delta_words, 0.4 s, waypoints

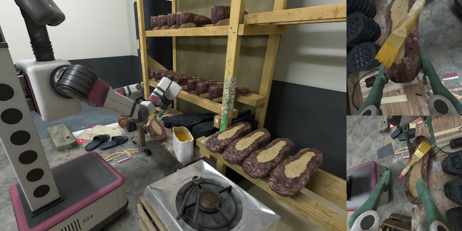R -118 422 1022, -57 76 33, 82 46 34, 60. L -175 522 1161, 43 83 -35, -82 20 -53, 73. Camera 558, -1 40 92, 100 2 0

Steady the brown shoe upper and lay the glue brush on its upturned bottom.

R right 2 up 2 near 3 tipaway 0 L left 3 up 7 away 6 tipaway 0 open 25
